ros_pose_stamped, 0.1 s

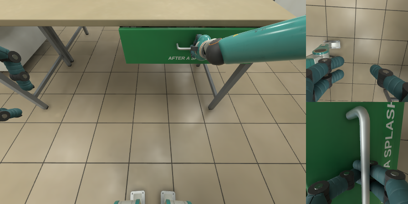R 698 -193 92, 88 0 -47, -47 -1 -88, 0, tips 0 1 141, 12 2 144, -12 3 144. L 301 248 245, 1 -1 -100, 100 0 1, 40, tips 0 29 145, 12 -28 147, -12 -28 147. Base. Head 0 57. Camera 177 0 420, 54 0 -84, 0 -100 0
right_pose: {position: {x: 0.6984, y: -0.1933, z: 0.0919}, orientation: {x: -0.609, y: 0.603, z: -0.366, w: 0.362}}
right_gripper: {position: 0.0000}
right_thumb: {thumb_x: 0.0000, thumb_y: 0.0005, thumb_z: 0.1411}
right_index: {index_x: 0.0115, index_y: 0.0022, index_z: 0.1436}
right_middle: {middle_x: -0.0115, middle_y: 0.0027, middle_z: 0.1440}
left_pose: {position: {x: 0.3007, y: 0.2482, z: 0.2447}, orientation: {x: 0.707, y: 0.707, z: 0.000, w: 0.005}}
left_gripper: {position: 0.0402}
left_thumb: {thumb_x: 0.0000, thumb_y: 0.0292, thumb_z: 0.1454}
left_index: {index_x: 0.0115, index_y: -0.0280, index_z: 0.1467}
left_middle: {middle_x: -0.0115, middle_y: -0.0283, middle_z: 0.1469}
base: {forward: 0.0000, left: 0.0000, turn_left: 0.000}
head: {pan: 0.001, tilt: 1.000}

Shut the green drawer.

right_pose: {position: {x: 0.7185, y: -0.1943, z: 0.0970}, orientation: {x: -0.605, y: 0.604, z: -0.370, w: 0.363}}
right_gripper: {position: 0.0001}
right_thumb: {thumb_x: 0.0000, thumb_y: 0.0143, thumb_z: 0.1326}
right_index: {index_x: 0.0115, index_y: -0.0109, index_z: 0.1372}
right_middle: {middle_x: -0.0115, middle_y: -0.0104, middle_z: 0.1376}
left_pose: {position: {x: 0.3012, y: 0.2483, z: 0.2445}, orientation: {x: 0.707, y: 0.707, z: -0.001, w: 0.004}}
left_gripper: {position: 0.0403}
left_thumb: {thumb_x: 0.0000, thumb_y: 0.0291, thumb_z: 0.1454}
left_index: {index_x: 0.0115, index_y: -0.0281, index_z: 0.1466}
left_middle: {middle_x: -0.0115, middle_y: -0.0284, middle_z: 0.1469}
base: {forward: -0.0001, left: 0.0000, turn_left: 0.000}
